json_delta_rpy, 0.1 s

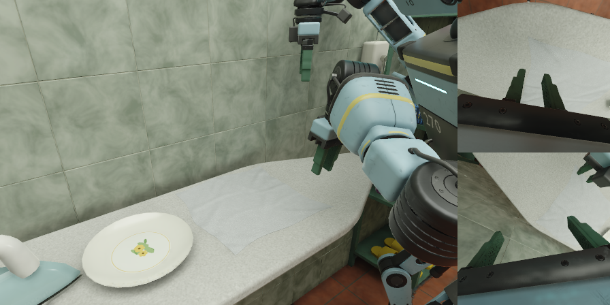R 458 -20 1172, 0 0 -100, 0 100 0, 110. L 411 152 982, 18 -12 -98, 72 69 5, 30. Camera 504 785 1287, 18 -90 -40, -98 -19 -3

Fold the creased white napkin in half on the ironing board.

{"left": {"position": {"x": 5.5, "y": -6.3, "z": -11.8}}}
